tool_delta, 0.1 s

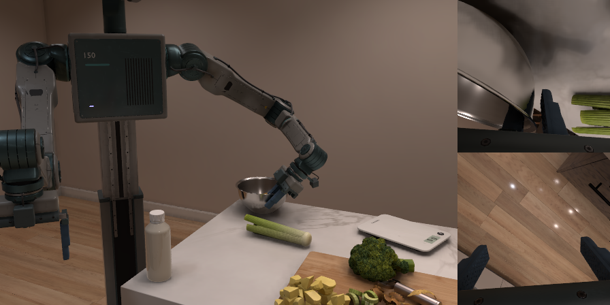R -371 387 765, 0 100 0, 94 0 33, 110. L 126 494 1357, -67 75 2, 24 24 -94, 17. Camera 552, 0 23 97, 100 0 0

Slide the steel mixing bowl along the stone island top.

R500500500500500500500 L489505510503501503484
